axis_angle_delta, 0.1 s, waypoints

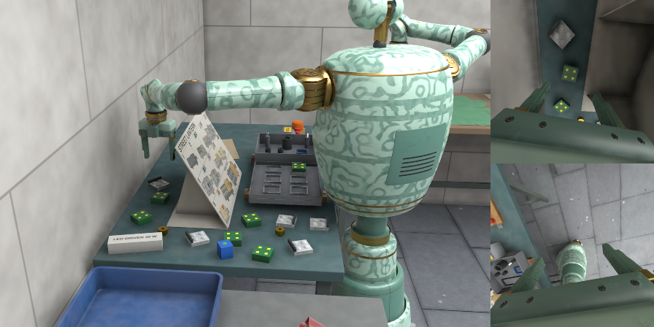R 419 -398 309, 1 0 -100, -50 -87 -1, 110. L 392 576 165, -1 -1 -100, -63 -78 1, 80. Base. Camera -1138 979 792, 84 -39 -39, -42 -91 0

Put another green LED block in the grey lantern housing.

right position: 0.0 -0.1 0.0; rotation: -0.84 0.01 0.55 0.2
left position: -0.1 0.4 -3.5; rotation: 0.14 -0.02 0.99 4.1
base: 0.0 0.0 0.0
